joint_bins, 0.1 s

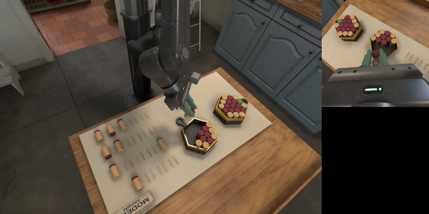R joints 51 37 81 44 58 87, 463 -361 136, 57 23 -79, 34 -94 -2, 22. Torso joints 472. Base. Camera 565 -695 632, -32 45 -83, 77 63 4

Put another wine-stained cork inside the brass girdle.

128 128 129 131 127 125 1 128 128 128 128
